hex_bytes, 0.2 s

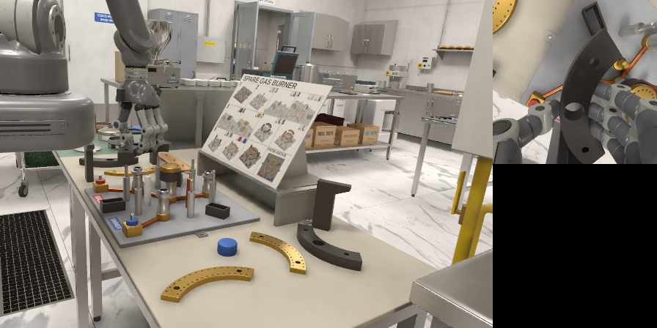R -281 250 1031, 4 100 -3, 89 -4 -45, 32, tips 0 -30 175, 30 31 178, 0 26 177, -30 31 178. Base. Camera 405, 2 27 96, 100 -8 0

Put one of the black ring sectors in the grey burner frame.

8087E386F800800800E2E800800800800800800800800800800800800800800800
